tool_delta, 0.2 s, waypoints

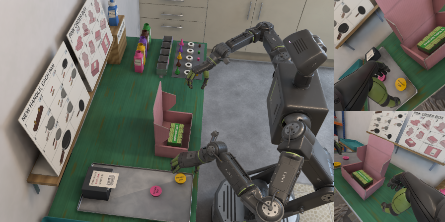R 174 1180 1317, -15 91 -38, -95 -23 -18, 48, tips 15 15 124, 21 78 125, 4 79 125, -13 79 121, -28 81 109. L 103 1251 862, -5 100 1, 97 6 -25, 78, tips 15 0 124, 21 -94 125, 4 -93 125, -13 -94 122, -27 -91 108. Base. Camera 2160, 1 72 69, 100 -2 0

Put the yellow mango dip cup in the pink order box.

R499500500500500500501t500500500i500500500m500500500r500500500l500499500 L499500501500500500499t500500500i500499500m500500500r500500500l499497499 B500500500
